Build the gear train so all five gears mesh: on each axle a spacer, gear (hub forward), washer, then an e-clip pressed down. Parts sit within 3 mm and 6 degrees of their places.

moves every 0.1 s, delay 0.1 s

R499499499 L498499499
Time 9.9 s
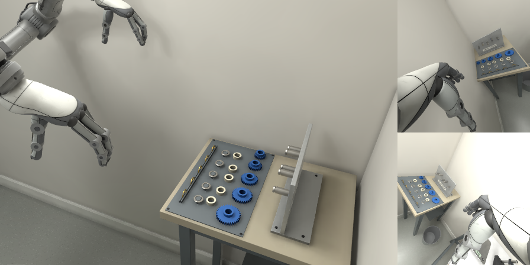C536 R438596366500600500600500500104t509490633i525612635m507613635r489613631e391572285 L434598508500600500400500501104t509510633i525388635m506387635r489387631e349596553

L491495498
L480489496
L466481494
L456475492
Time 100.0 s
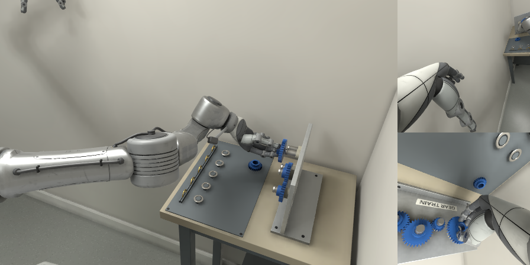C536 R552658446591500460520587544021t516533633i526570635m506570635r489546560e471613379 L363580540500600500413500450104t509510633i525388635m506387635r489387631e279589549

R506499495t500520493
R508499495t500520493
R511499494t500519494
R512499493t500519494
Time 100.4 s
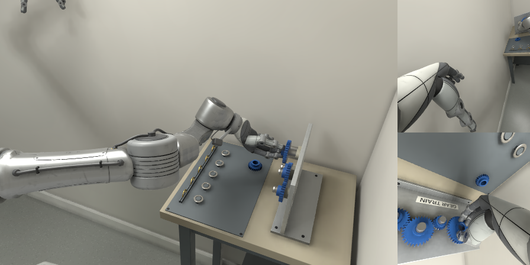C536 R555658444592500460519587545021t516533633i526570635m506570635r489546560e471613378 L363580540500600500413500450104t509510633i525388635m506387635r489387631e279589549

R511499494t500519494
R509499495t500519493
R505499496t500520493
Rt500519493
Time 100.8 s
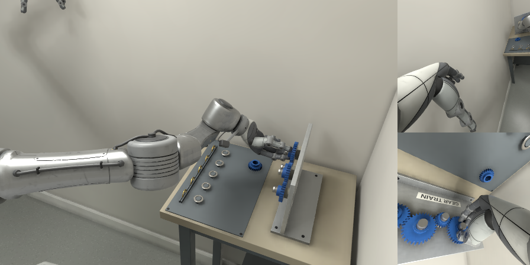C536 R560658442592500460519587545021t516533633i526570635m506570635r489546560e471614378 L363580540500600500413500450104t509510633i525388635m506387635r489387631e279589549

Rt500520494m500491496
Rt500519494i498488496
Rt500519494
Rt500520494
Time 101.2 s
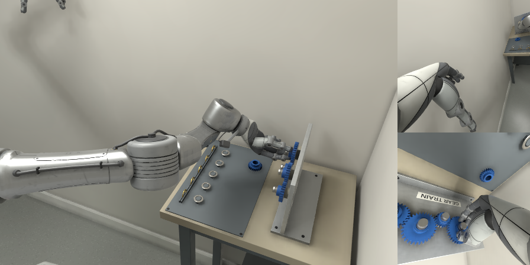C536 R560658442592500460519587545021t516532633i526570635m507569635r489546560e471614378 L363580540500600500413500450104t509510633i525388635m506387635r489387631e279589549

R500499498t500515496i498492498m500493498
R501499498t500505499i499497500m500498500
Rt500500499i500501500m500501500
Rt500499500
Ri500501500
R500499498t500499500i500501500m500501500
R499499498t500497500i500503500m500503500
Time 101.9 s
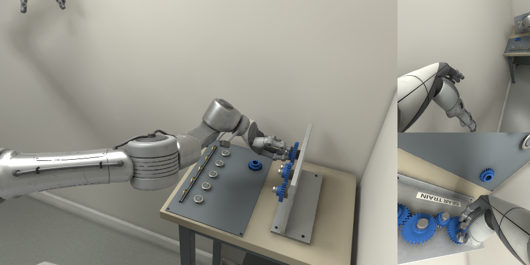C536 R560658442592500460519587545025t515530634i526571635m507571635r489546560e471614378 L363580540500600500413500450104t509510633i525388635m506387635r489387631e279589549

R494499501t499493500i500507500m500507500r500499503
R487499504i499508500r500498506
R479499508i499504500m500503500r500498508
R475499509501501500500r500499506
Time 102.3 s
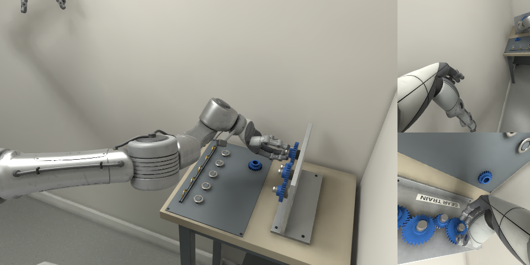C536 R557658444592500460519587545038t514524634i526579635m507578635r489544565e471613378 L363580540500600500413500450104t509510633i525388635m506387635r489387631e279589549

R475499511505503504500i500499500r500499505
R479500511510506508500i500499500
R483501511515510512500
R486502511519513516500e497498511
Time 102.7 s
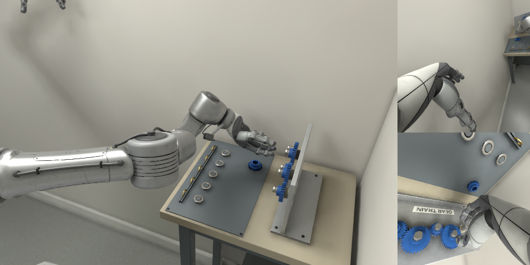C536 R547659448589511456516584552039t514523634i526578635m507578635r489543571e471613379 L363580540500600500413500450104t509510633i525388635m506387635r489387631e279589549

R489504512522513518500
R492505512523513518500
R495507512522513518500
R497509511522513518500
